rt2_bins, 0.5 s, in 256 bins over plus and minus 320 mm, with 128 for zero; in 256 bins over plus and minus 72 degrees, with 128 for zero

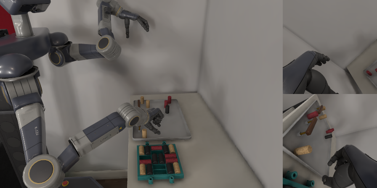R 560 -125 944, 56 6 -83, 17 97 19, 15, tips 15 26 125, 16 68 125, 7 43 74, -10 40 66, -21 39 59. L 489 303 1288, 31 9 -95, -95 12 -30, 96, tips 15 12 123, 21 -106 124, 4 -106 125, -13 -107 122, -28 -104 102. Base. Camera 464 -827 1471, 3 89 -45, 100 -5 -2

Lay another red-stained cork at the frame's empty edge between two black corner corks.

0 141 173 129 150 174 105 214 128 128 128 128 128 128 128 128 128 128 128 128 128 128 128 128 128 128 128 128 128 0 128 128 128 128 128 128 128 128 128 128 128 128 128 128 128 128 128 128
